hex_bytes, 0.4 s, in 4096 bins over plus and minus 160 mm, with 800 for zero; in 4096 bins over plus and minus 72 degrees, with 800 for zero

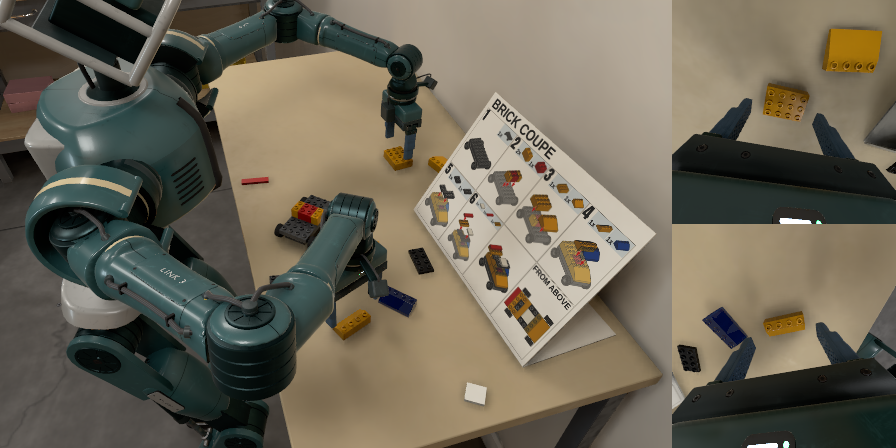R 22 742 583, 1 100 0, -78 1 -63, 86. L 144 748 1074, 1 100 1, 38 0 -92, 86. Base. Camera 1661, -1 69 73, 100 1 0

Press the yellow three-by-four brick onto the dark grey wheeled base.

80080080080080080038F80A81397F80C8047FF82C800800800
